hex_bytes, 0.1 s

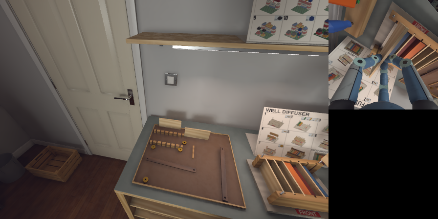R 734 488 277, 8 99 12, -99 7 13, 3, tips 0 -11 147, 7 6 146, -6 6 146. Base. Camera 1574, 0 60 80, 100 0 0

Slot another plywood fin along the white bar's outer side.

803808836800800800FFF800800800800800800800800800800800800
